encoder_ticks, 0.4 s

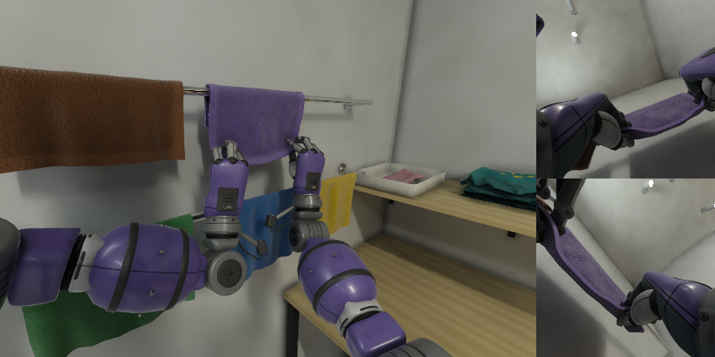R joints 85 -4 -18 43 24 51 3, 739 -59 1331, 85 24 47, -39 -31 87, 0, tips 15 38 126, 24 50 126, 4 49 126, -10 40 61. L joints 121 25 -116 90 -58 -99 102, 631 80 1329, 85 24 47, 39 31 -87, 0, tips 15 -39 126, 25 -50 126, 8 -52 126, -10 -40 61. Torso joints 460. Base. Head 0 15. Camera 166 0 1397, 97 0 -26, 0 -100 0
3010,1998,1838,2538,2316,2629,2082,0,15,38,126,24,50,126,4,49,126,-10,40,61,3423,2331,723,3069,1384,923,3207,0,15,-39,126,25,-50,126,8,-52,126,-10,-40,61,460,0,0,2048,2048,2219

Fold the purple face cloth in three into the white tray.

3016,2003,1817,2523,2340,2643,2077,0,17,63,117,21,42,122,5,39,121,-10,41,58,3407,2335,738,3065,1369,930,3205,0,17,-61,118,21,-39,121,6,-41,121,-10,-42,57,461,0,0,2048,2048,2220
